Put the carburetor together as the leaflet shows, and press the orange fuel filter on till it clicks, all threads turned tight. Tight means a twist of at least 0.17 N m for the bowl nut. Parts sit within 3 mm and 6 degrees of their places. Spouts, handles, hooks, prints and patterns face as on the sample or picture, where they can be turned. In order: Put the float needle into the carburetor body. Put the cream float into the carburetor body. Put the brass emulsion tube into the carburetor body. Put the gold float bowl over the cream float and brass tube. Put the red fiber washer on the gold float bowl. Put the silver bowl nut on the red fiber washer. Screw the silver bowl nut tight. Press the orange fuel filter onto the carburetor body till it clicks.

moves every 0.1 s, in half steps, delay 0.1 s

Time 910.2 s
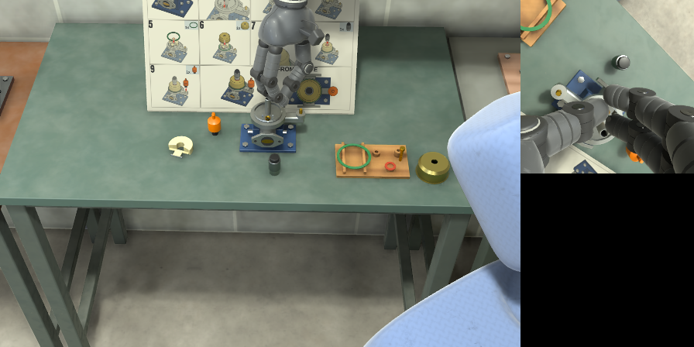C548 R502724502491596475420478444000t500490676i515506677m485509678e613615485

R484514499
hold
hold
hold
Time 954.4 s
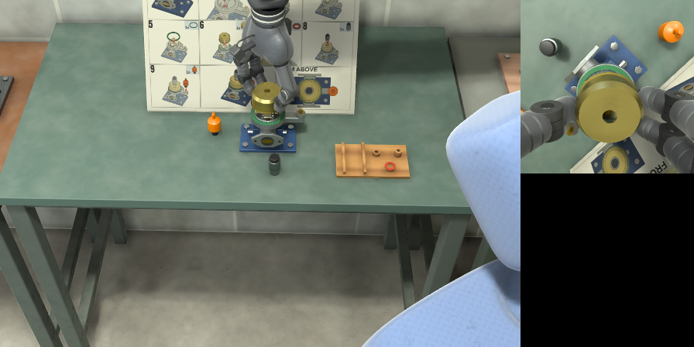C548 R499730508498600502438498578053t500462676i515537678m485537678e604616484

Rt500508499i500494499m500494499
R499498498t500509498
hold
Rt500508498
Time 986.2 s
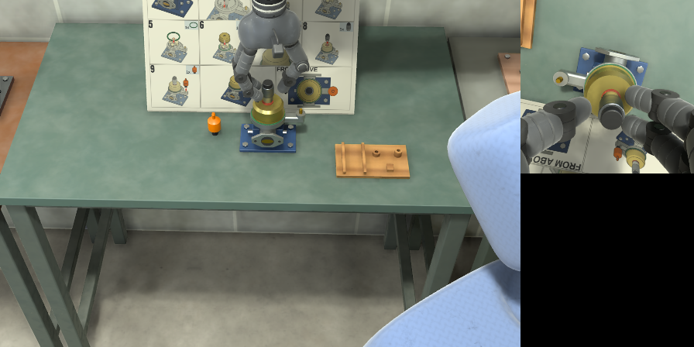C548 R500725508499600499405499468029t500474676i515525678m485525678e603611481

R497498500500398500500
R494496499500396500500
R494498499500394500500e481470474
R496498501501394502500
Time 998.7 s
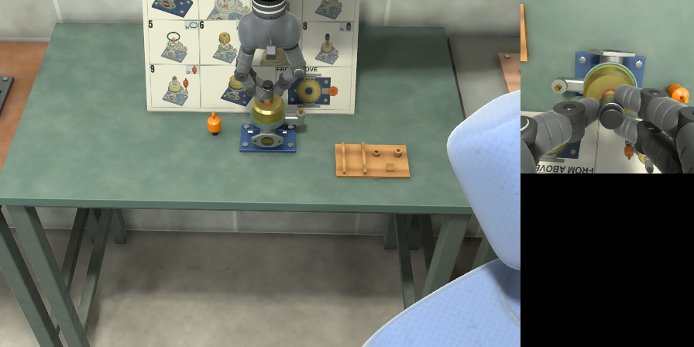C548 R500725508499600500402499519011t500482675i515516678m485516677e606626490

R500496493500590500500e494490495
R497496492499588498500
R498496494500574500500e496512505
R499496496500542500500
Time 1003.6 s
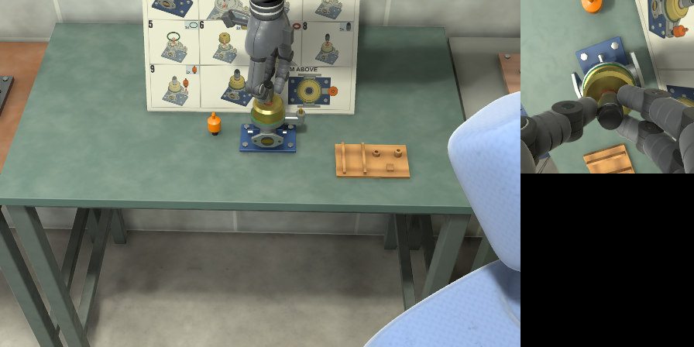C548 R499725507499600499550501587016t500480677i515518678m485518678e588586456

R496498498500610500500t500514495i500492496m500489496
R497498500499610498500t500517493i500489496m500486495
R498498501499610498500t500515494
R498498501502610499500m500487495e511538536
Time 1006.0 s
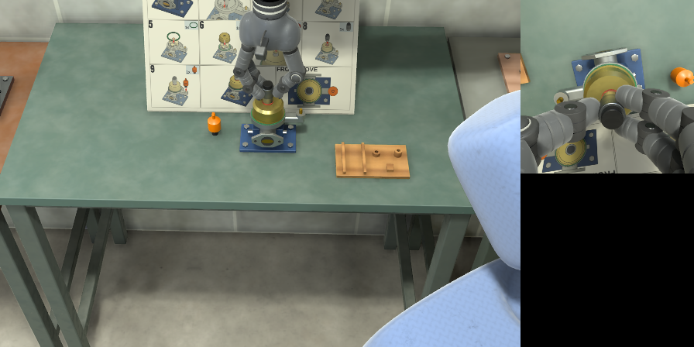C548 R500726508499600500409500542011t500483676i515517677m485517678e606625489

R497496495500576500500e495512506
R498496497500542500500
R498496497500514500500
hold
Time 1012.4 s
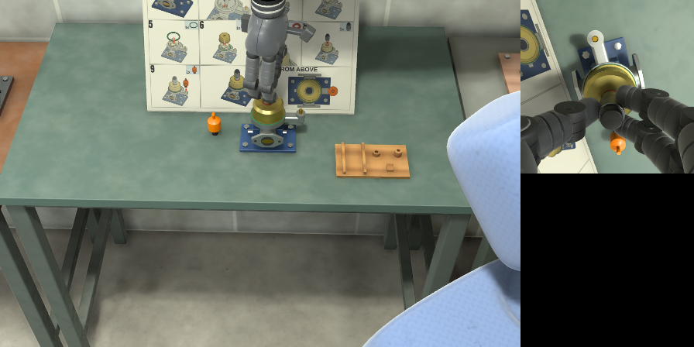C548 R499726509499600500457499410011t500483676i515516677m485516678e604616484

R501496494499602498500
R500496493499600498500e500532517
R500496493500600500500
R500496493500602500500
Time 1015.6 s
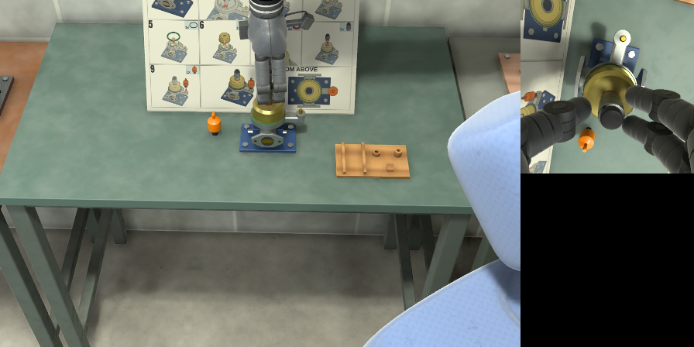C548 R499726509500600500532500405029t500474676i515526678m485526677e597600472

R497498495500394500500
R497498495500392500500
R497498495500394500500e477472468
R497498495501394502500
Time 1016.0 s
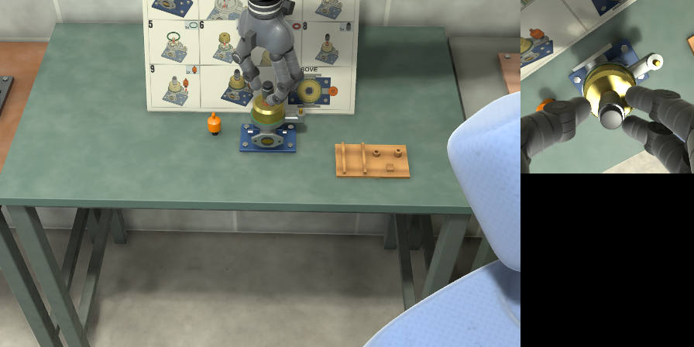C548 R498726508500600499589500454029t500474676i515526678m485526677e592593464

R498496494501394502500
R498496494500394500500e472474464
R501498494500394500500
R501498494500392500500
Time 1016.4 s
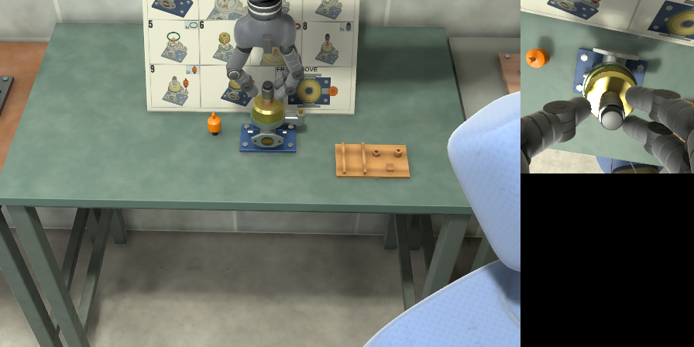C548 R498726508500600499596500529029t500474676i515526678m485526677e587586456

R502498496500392500500e469478461
R499498496500394500500
R499496496500396500500e475486471
R502498496500400500500e489496491
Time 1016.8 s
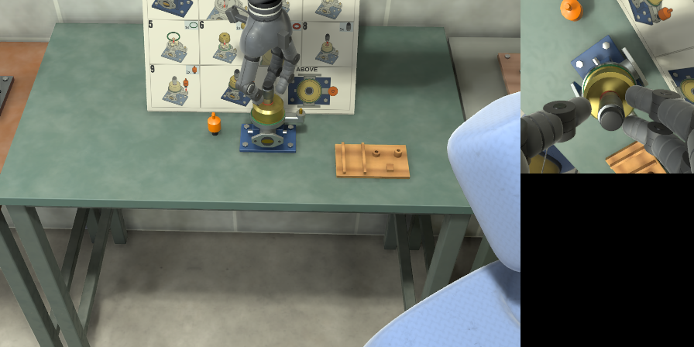C548 R498726507500600500548500588029t500474676i515526678m485526677e580582447

R503498498498414501500e500502503
R502498499500450500500
hold
R498498497500498500500
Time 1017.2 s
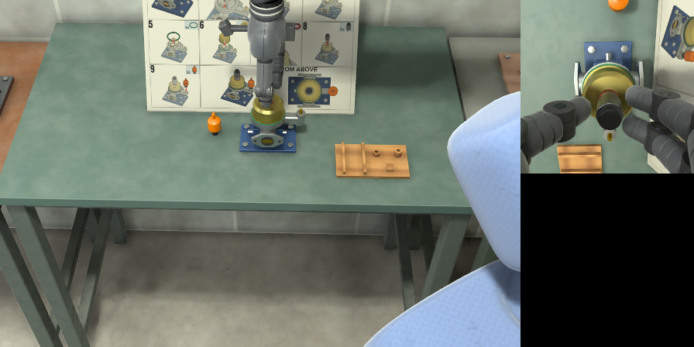C548 R499726507500600500510500599029t500474676i515526678m485526677e580581447

R499498496
hold
R498498497500502500500t500505500i500495500m500496500
R498498497500506500500t500504500i500497500m500497500e507512517
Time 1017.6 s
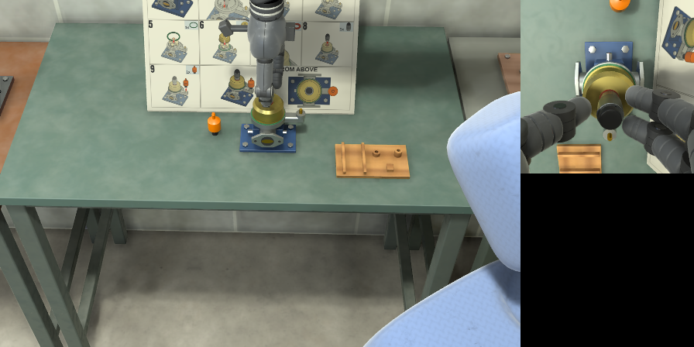C548 R499726507500600499510501599029t500474676i515526678m485525677e580581447

R498498497500518500500t500504499i500497500e521520532
R499498498500542500500t500503500i500497500m500497500e536530553
R497498500500566500500t500504501i500496501m500497501
R497498500502586499500t500503501m500497501
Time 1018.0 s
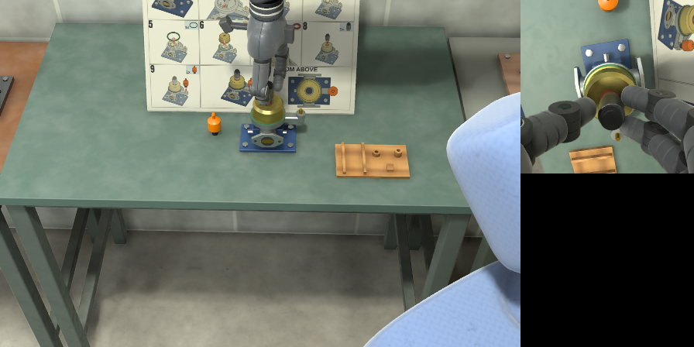C548 R499726507499600499537501593019t500480676i515521678m485521678e587585455

R496498498502600499500t500501500i500495500m500496500
R494496499500606500500t500499500m500495500
R497498500500606500500t500507497i500495498m500496498
R497498500500606500500t500513495i500492497m500492497
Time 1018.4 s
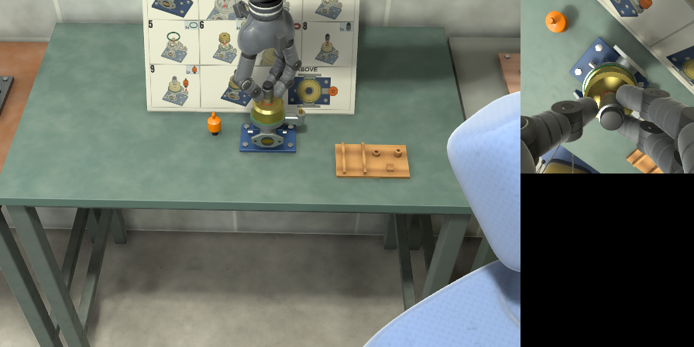C548 R498726508499600500590501543015t500480677i515517678m485519678e593592463

R497498500499606498500t500518493i500489495m500488495
R497498500499606498500t500516494
R500496500502608499500i500488496e512538533
R502496499502608499500
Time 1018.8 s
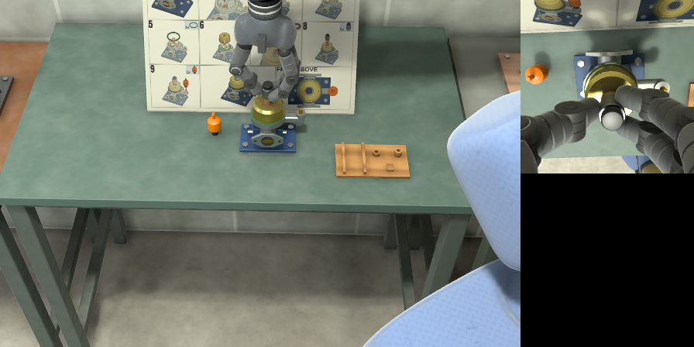C548 R498726508499600500595501468011t500483676i515516677m485518677e597599471

R502496499500606500500
R502498499500606500500t500514494i500489496m500490496e511538532
R502498499500606500500i500490496
R500496497499606498500t500513495m500491497
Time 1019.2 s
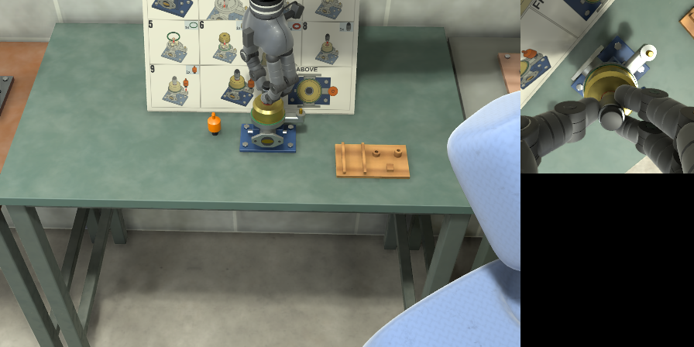C548 R499726509499600500546500411011t500483676i515516678m485517677e600607478

R500496497499606498500i500491496e507540527
R502496496500606500500t500512495m500492497
R502496496500606500500e509534523
R501496494500604500500
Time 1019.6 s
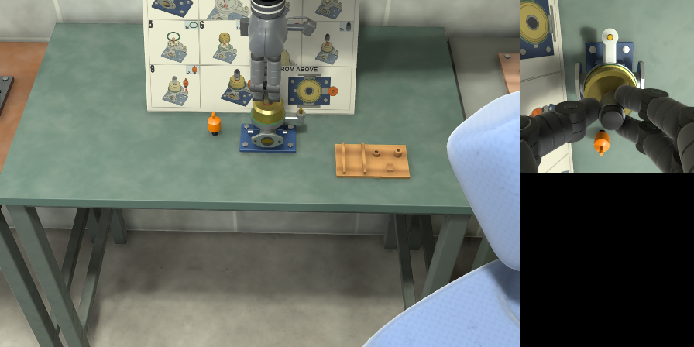C548 R499726509499600500471499404011t500483676i515516678m485518678e603614483

R501496494499604498500
R501496494499602498500
R501496494500602500500m500491497e503532518
R498496494500602500500
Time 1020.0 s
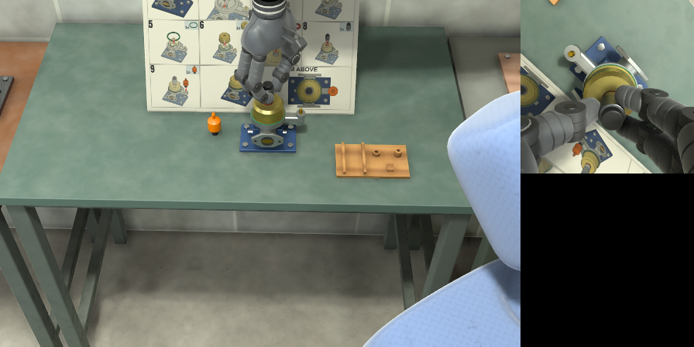C548 R500726508499600500414499449011t500483676i515516677m485518678e605621487

R498496494500602500500t500513494i500490496m500489496
R498498494499602498500t500513495i500492497e498528514
R498498497499602498500i500494498
R496498498500598500500e495508503
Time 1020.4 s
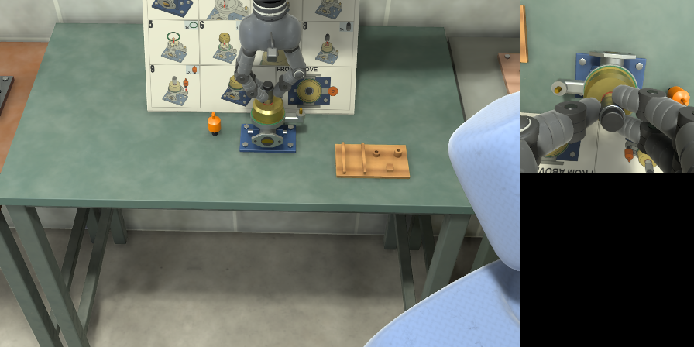C548 R500726507499600499402500519010t500483676i515513677m485519678e606626490

R499498498502594499500e495494496
R500496500502574499500i500498499
R499498498500500500500
Rt500511496i500501500m500485495
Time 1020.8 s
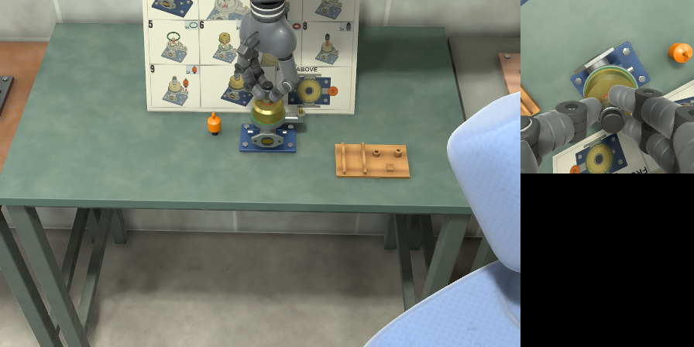C548 R499726507499600500417500556009t500484676i515510676m485521678e605626489

Rm500487495
Ri500499500m500488496
hold
Rt500510496
R500498500500502500500t500518491i500493497m500479492
R499498498500508500500t500525486i500488494m500473488e495494496
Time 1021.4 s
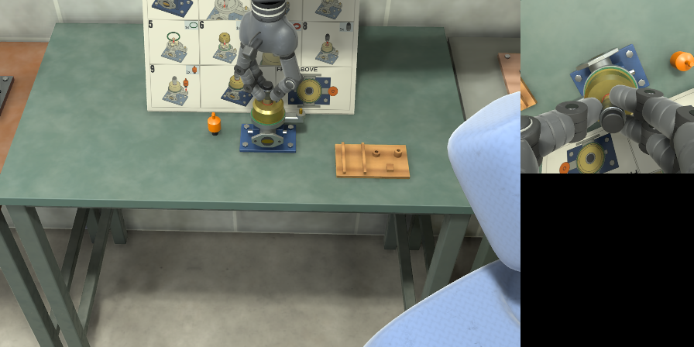C548 R500726507499600499414500551009t500484676i515511676m485521678e605625489

R499498498500512500500t500526486i500488494e494486492
R499498498502514499500t500526486i500487495m500471488e494484492
R499498498502514499500i500488495e494486492
R499498498500516500500e494486492
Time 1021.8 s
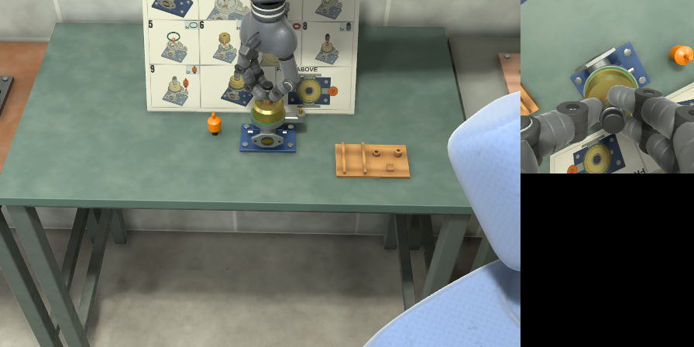C548 R499726506500600500419500559007t500485675i515509675m485521678e605623488

R500498500500516500500e497488492
R500498500500516500500e494488492
R500498500500512500500i500490496m500470487
hold
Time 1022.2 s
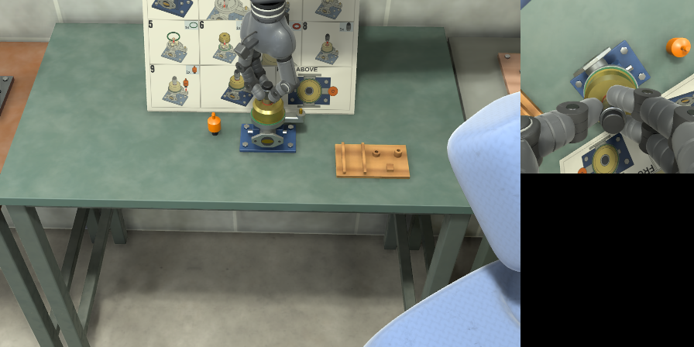C548 R499726506499600500427500568007t500485675i515509675m485521678e605619486

hold
R500498500500506500500e493494497
R500498500500512500500e493488493
R500498500500514500500e491486491
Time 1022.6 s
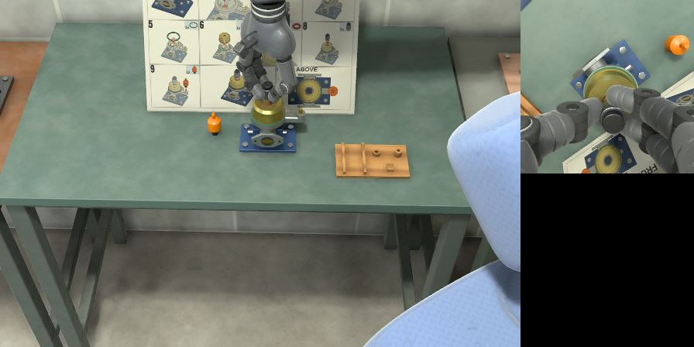C548 R499726506499600500429500571007t500485675i515508675m485521678e604617485

R500498500500512500500
Ri500492497e492494496
hold
hold
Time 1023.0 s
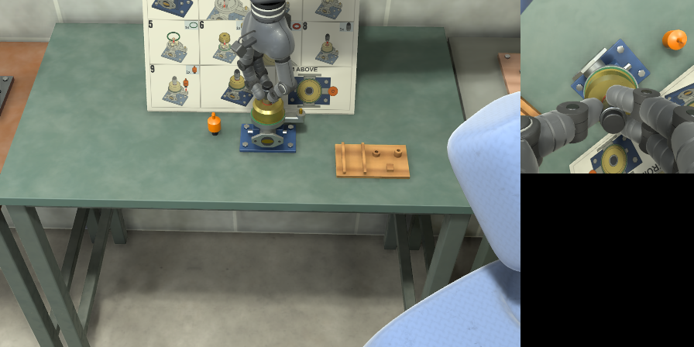C548 R499726506499600500433500574007t500485675i515508675m485521678e604616484

R500498500499508498500
R500498500499512498500
R500498500500512500500
R500498500500512500500
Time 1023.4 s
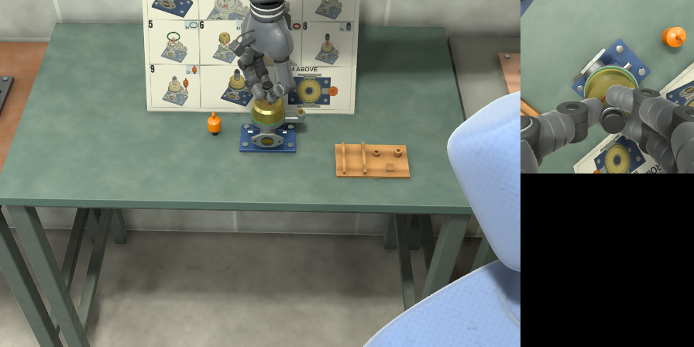C548 R499726506499600500438500578006t500485675i515508675m485521678e604616484

Ri500493497m500469486
hold
hold
R502498499500506500500
R502498499500512500500e496502501
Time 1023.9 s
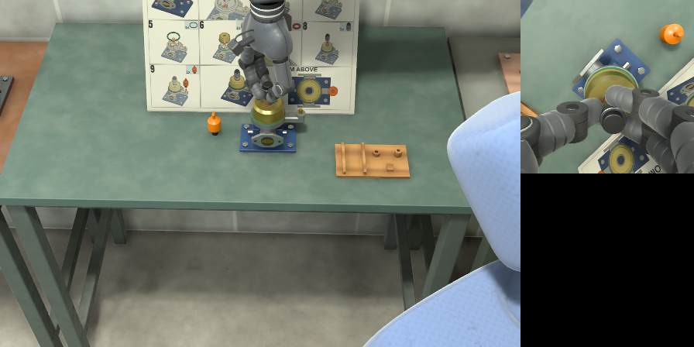C548 R499726506499600499440500580006t500485675i515508675m485521678e604617485

R502498499500514500500
R502498499500512500500i500495498m500468485
hold
hold
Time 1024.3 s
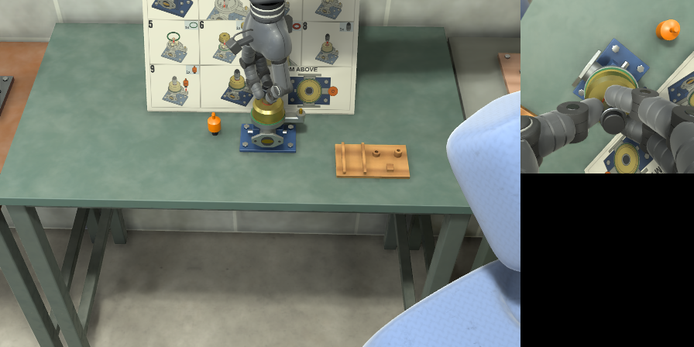C548 R499726506499600500446500584006t500486675i515507675m485521678e604617484

R502498499500506497500
R502498499500512497500
R502498499500514500500
R503498500500512500500
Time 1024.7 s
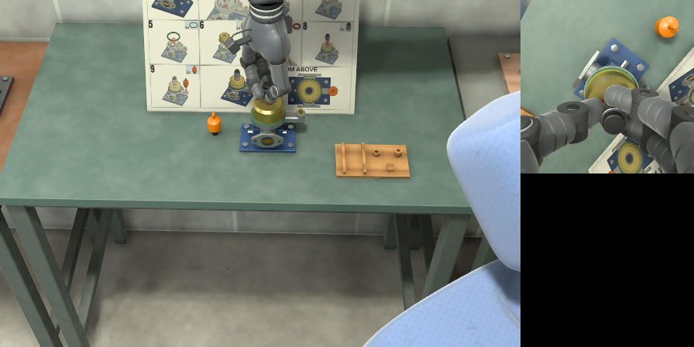C548 R499726506500600500451500587005t500486675i515507675m485522678e604617485

Rt500525487i500497499m500467484
hold
hold
R499498498500500500500
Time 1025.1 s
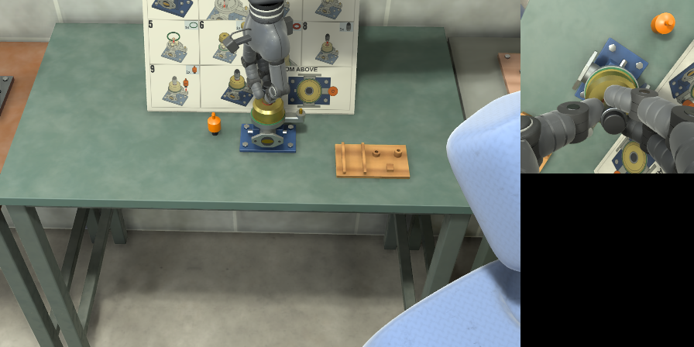C548 R499726506499600500454500589005t500486675i515506675m485522678e604617485

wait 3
R498498497500500500500
hold
hold
Ri500498499m500466483
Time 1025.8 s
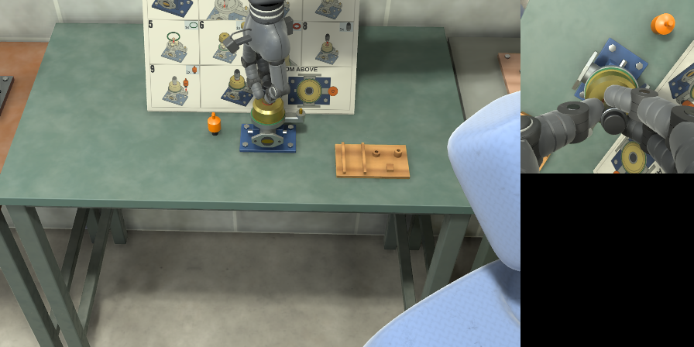C548 R499726506499600500454499589005t500486675i515506675m485522678e604617485

R499498498t500518492i500499500m500475490
R502496499t500505498m500492498
R503496500499504498500t500499500i500501500m500501500
Rt500498500i500502500m500502500
Rt500497500i500504500m500503500
Rt500496499i500507500m500503499
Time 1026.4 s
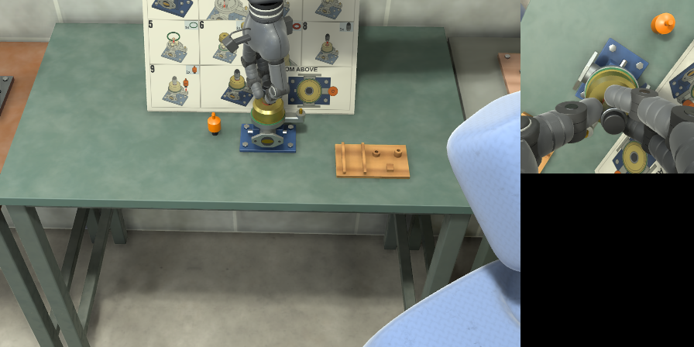C548 R499726506500600500455500589010t500484675i515507675m485525679e603617485

Rt500489501i500521502m500509499
Rt500489501i500525502
Ri500523502m500503500
Ri500508501m500497500
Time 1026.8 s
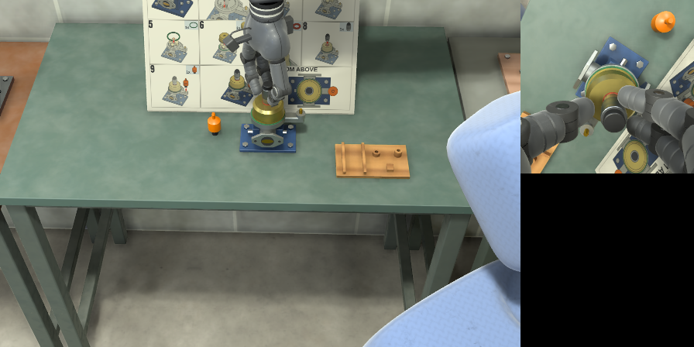C548 R499726507500600500455500589034t500473676i515527677m485532678e604617485

Ri500499501
Ri500495500m500497500
R498494497i500496500
R498486497m500499500e498490494
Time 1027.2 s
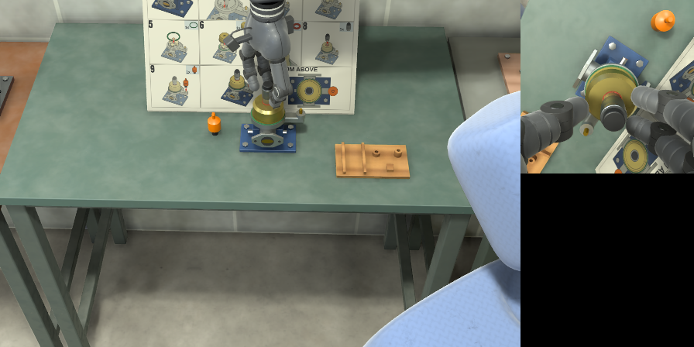C548 R499726506500600500455500589036t500471676i515530678m485529678e604617485

R498472497500498500500e496470481
R496448498500494500500e494450467
R490436497500482500500e490448465
R474458491501448502500e475464471
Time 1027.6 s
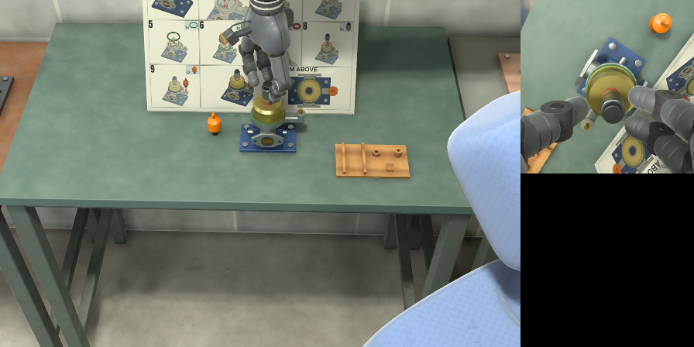C548 R499719507499600500452500588034t500471676i515528678m485528678e603608479

R462496488501418502500e459480478
R456520490501406502500e456500490
R456524490501406502500e457506494
R457526491501406502500e455506493
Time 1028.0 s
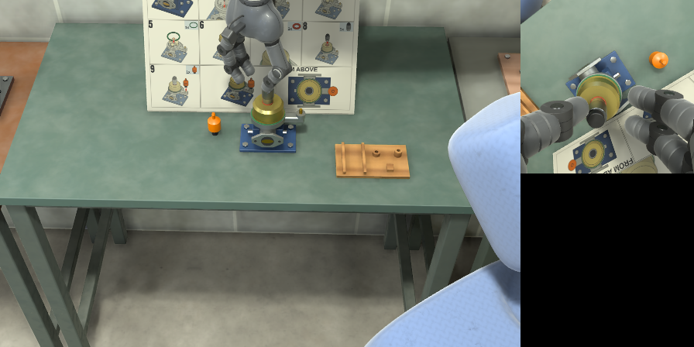C548 R491718505499600500413499548034t500471676i515528678m485528678e594606475

R455526493501402502500e451500486
R454528498500400503500e448498483
R453530507500400503500e444500481
R454530521500400503500e440504479
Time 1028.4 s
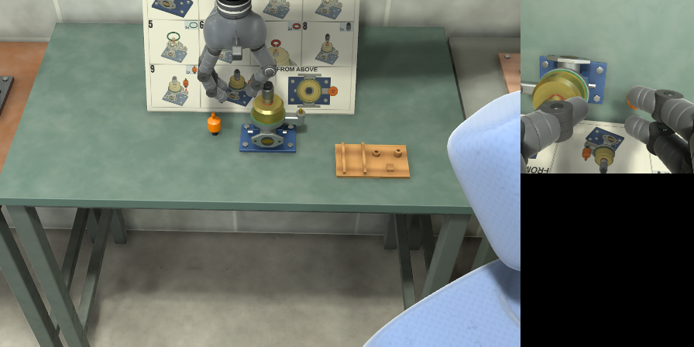C548 R482724505498600498402498480034t500471676i515528678m485528678e583605471

R456532534500402503500e436510479
R462542537500416503500e443526492
R472552533500434503500e456550514
R482552520500460503500e479558530
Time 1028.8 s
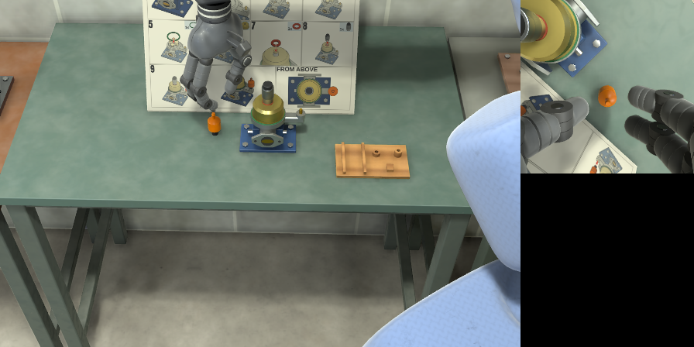C548 R474731511498600496430496429034t500471676i515528678m485528678e573606468

R493540507e494546529
R499520498
R501504494
hold
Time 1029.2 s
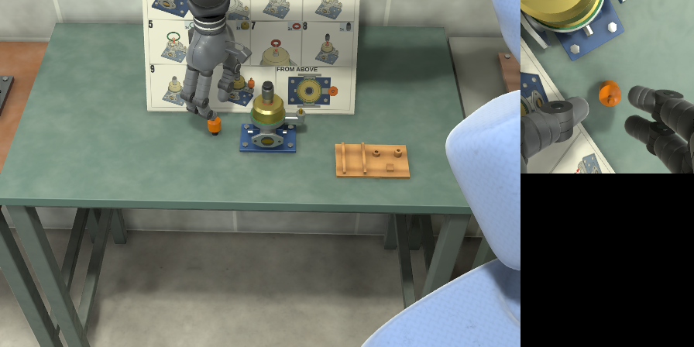C548 R472740514498600495444495417034t500471676i515528678m485528678e571614473

hold
hold
hold
R499498498
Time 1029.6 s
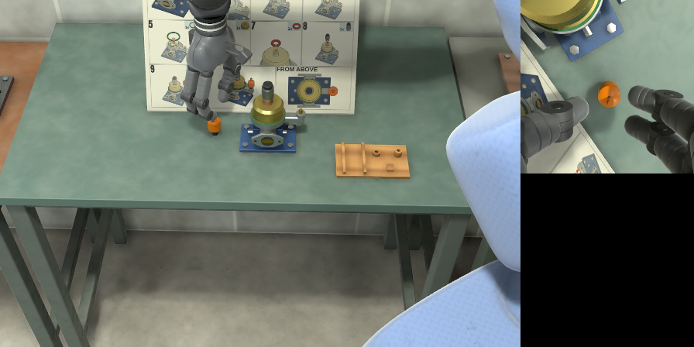C548 R472740514498600496444495418034t500471676i515528678m485528678e571614473

R500498500
hold
R500498497
hold
hold
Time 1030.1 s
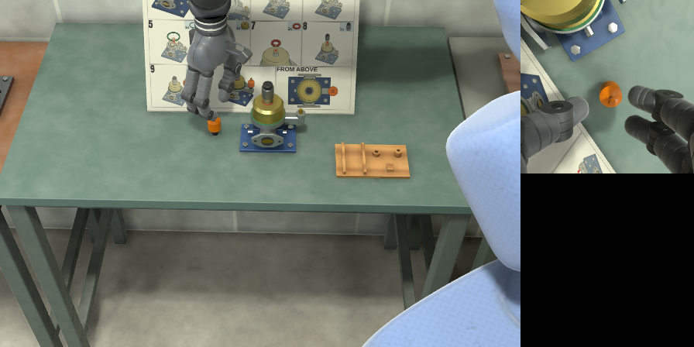C548 R472740514498600496444495418034t500471676i515528678m485528678e571614473

R497516495500498500500
R495536494503496500500
R495548494
R495544496
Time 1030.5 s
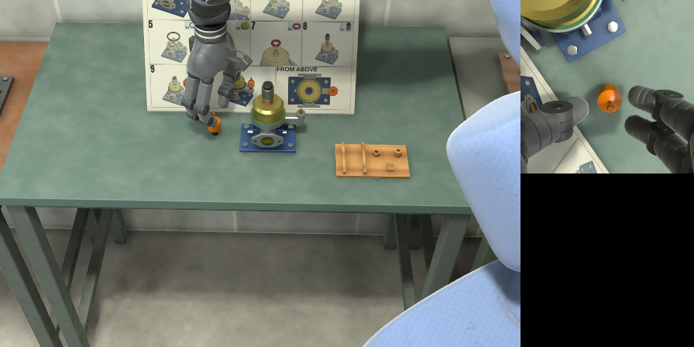C548 R472746513498600497445496417034t500471676i515528678m485528678e570618474

R498534497
R498522497
R499510496
hold
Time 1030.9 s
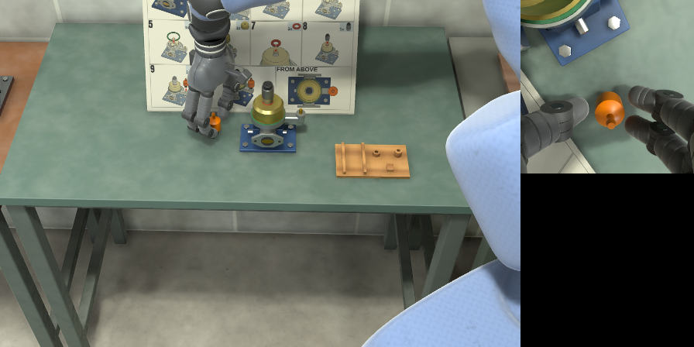C548 R472752513498600497445496417034t500471676i515528678m485528678e570621476

hold
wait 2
Rt500503500i500497500m500496500
Rt500504500i500496500m500495500
Rt500504500i500496500m500495500
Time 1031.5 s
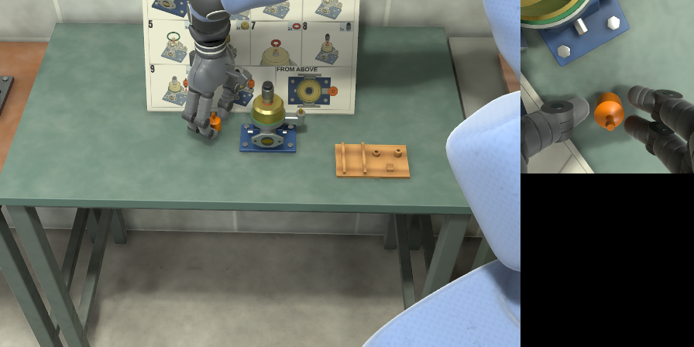C548 R472752513497600497445496417030t500473676i515526678m485525678e570621476

Rt500504500i500496500m500495500
Rt500504500i500496500m500495500
Rt500504500i500496500m500495500
Rt500504500i500496500m500495500
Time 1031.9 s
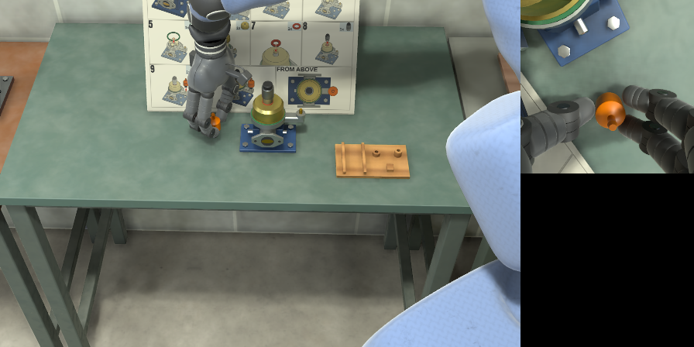C548 R472752513497600497445496417021t500478676i515522678m485520678e570621476

Rt500499500i500496500m500499500
Ri500496500
Rt500501500i500501500m500498499
Rt500513496i500494498m500491497
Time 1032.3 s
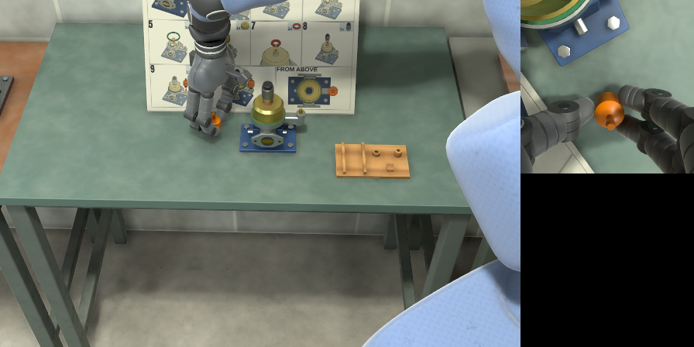C548 R472752513497600497445496417020t500477677i515519678m485519678e570621476

Rt500522491i500488495m500484494
R499494498t500521491i500485494m500483494
R499474498i500484494m500482493
R500450497t500520492e500476486
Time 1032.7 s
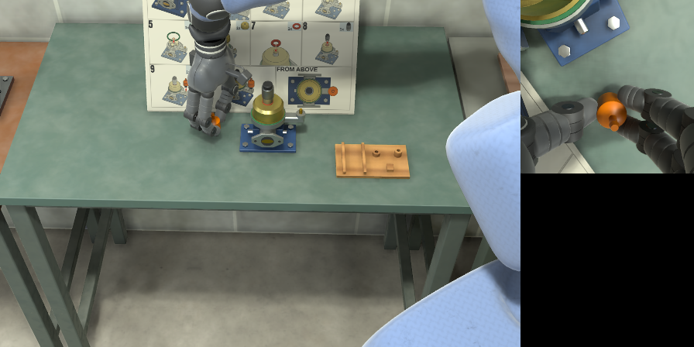C548 R472750513497600497445496417014t500481676i515518677m485518678e570620476

R505422497500498500500t500520491m500481493e505458477
R510404497500496500500t500521491i500484494e510450473
R522394496500492500500e522444472
R534396496499488498500t500523490i500483493m500480492e529442472
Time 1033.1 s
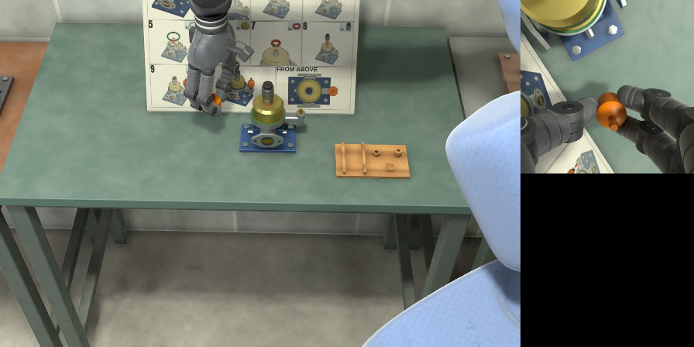C548 R474732513497600497448496415014t500481676i515518677m485518678e574609470

R548404495499482498500t500525488i500481492m500478491e541440471
R561414493497478500500t500527487i500479491m500477490e551440471
R577428491497472500500
R588440489499466498500
